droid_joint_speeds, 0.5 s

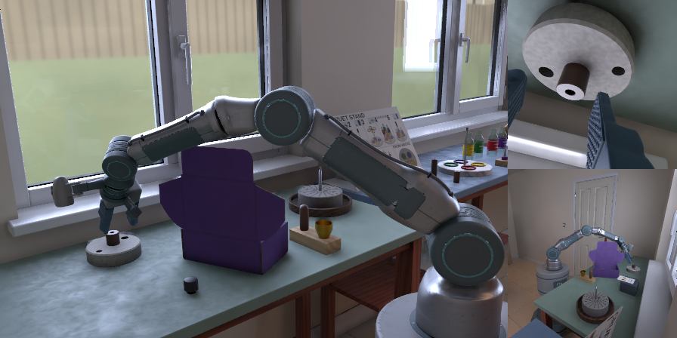R joints -54 48 62 -32 43 55, 586 605 101, 57 17 -80, -29 96 0, 58. Torso joints 10. Base. Camera -608 656 516, 91 -34 -24, -36 -93 -3

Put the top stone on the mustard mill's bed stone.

[0.06, 0.21, -0.24, 0.04, 0.00, -0.04, 0.45, 0.000, 0.000, 0.000, 0.000]
